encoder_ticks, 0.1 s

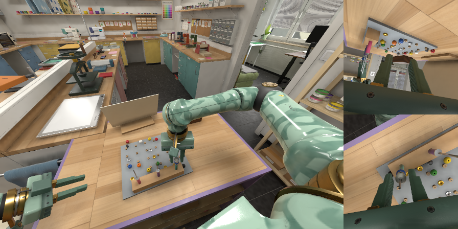R joints 88 46 -92 126 122 -102 132, 336 -151 124, -16 7 -99, 35 94 1, 28. L joints 90 73 -114 119 -55 27 102, 403 185 111, 21 -79 -57, 97 26 -1, 30. Torso joints 355. Base. Head -25 41. Camera 136 -36 551, 69 -32 -65, -43 -90 0
3049,2567,997,3483,3435,888,3553,28,3071,2874,748,3403,1424,2357,3204,30,355,0,0,2048,1761,2510

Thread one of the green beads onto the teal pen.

3056,2569,1002,3455,3450,880,3526,28,3071,2874,748,3402,1424,2357,3204,30,355,0,0,2048,1762,2510
